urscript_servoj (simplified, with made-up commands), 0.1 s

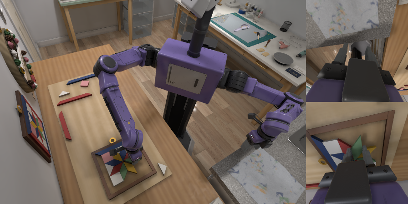R joints 109 23 55 86 89 78 69, 546 -108 56, 0 0 -100, 62 78 0, 33. L joints 139 104 61 133 -28 -144 122, 330 390 187, 0 0 -100, 53 -85 0, 55. Torso joints 750. Base. Camera 863 53 934, -61 -18 -77, -36 93 7
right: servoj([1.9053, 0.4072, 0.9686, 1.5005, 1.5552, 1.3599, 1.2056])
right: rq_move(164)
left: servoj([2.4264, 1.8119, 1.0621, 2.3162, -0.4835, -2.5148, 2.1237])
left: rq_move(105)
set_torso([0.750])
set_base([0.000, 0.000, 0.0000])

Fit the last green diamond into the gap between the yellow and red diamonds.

right: servoj([1.8864, 0.4027, 0.9639, 1.4896, 1.5504, 1.3440, 1.2098])
right: rq_move(254)
set_base([0.000, 0.000, 0.0004])
